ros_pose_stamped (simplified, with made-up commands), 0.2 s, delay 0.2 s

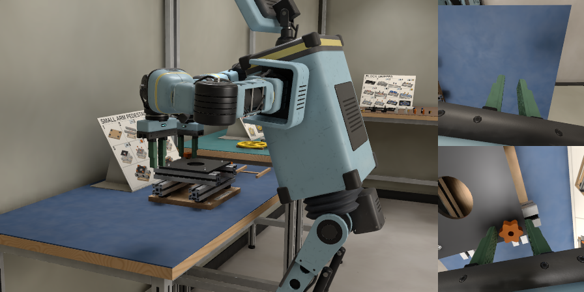R 468 -76 138, 0 0 -100, 100 -9 0, 46. L 302 414 212, 0 0 -100, 23 97 0, 22. Base. Camera -474 1698 525, 41 -89 -17, -91 -42 1
right_pose: {position: {x: 0.4678, y: -0.0759, z: 0.1377}, orientation: {x: 0.738, y: 0.674, z: 0.001, w: 0.002}}
right_gripper: {position: 0.0461}
left_pose: {position: {x: 0.3015, y: 0.4144, z: 0.2119}, orientation: {x: -0.117, y: -0.993, z: 0.000, w: 0.001}}
left_gripper: {position: 0.0217}
base: {forward: 0.0000, left: 0.0000, turn_left: 0.000}

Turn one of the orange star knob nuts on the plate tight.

right_pose: {position: {x: 0.4679, y: -0.0763, z: 0.1376}, orientation: {x: 0.356, y: 0.935, z: -0.002, w: -0.001}}
left_pose: {position: {x: 0.3016, y: 0.4144, z: 0.2119}, orientation: {x: -0.117, y: -0.993, z: 0.000, w: 0.001}}
